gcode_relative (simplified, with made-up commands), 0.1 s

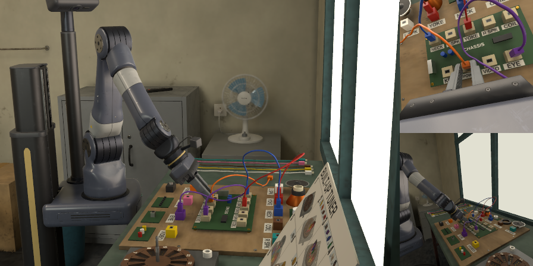R 397 -323 836, 63 -11 -77, -19 -98 -1, 20. Base. Camera 334 -1702 1317, 3 98 -22, 100 -4 -2

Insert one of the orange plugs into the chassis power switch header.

G91 G1 X0.0 Y0.0 Z0.0 A-0.2 B0.1 C0.0 S29.7
